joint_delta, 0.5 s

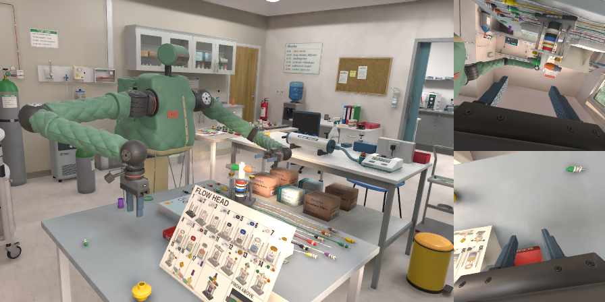R joints 78 81 -85 100 -93 83 -70, 675 -651 156, 0 0 -100, -100 2 0, 47. L joints 17 61 -31 113 150 -60 90, 597 236 181, -9 -100 0, 100 -9 0, 80. Torso joints 755. Base. Camera 1596 -1265 642, -63 74 -23, 76 65 5

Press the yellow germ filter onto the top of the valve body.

R499500500498501498497500 L502499498501498502503500 B501495506
